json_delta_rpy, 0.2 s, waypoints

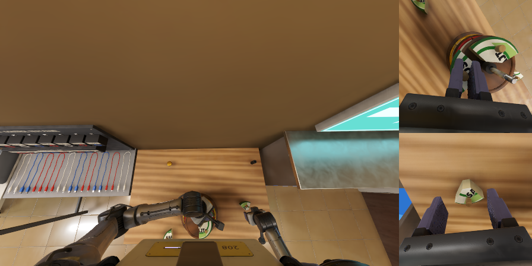R 52 -310 969, 0 0 -100, -20 98 0, 64. L 87 -36 1164, -35 -36 -86, -72 69 0, 12. Base. Head 0 69. Camera 216 0 1878, 36 0 -93, 0 -100 0

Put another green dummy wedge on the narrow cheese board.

{"right": {"position": {"x": 23.0, "y": 5.0, "z": -16.0}, "grip": 0.33}, "left": {"position": {"x": -11.0, "y": 7.0, "z": -9.0}, "rotation": {"roll": 0.0, "pitch": 0.0, "yaw": -0.1}, "grip": 0.00}, "head": {"pan": -0.1, "tilt": 0.0}}
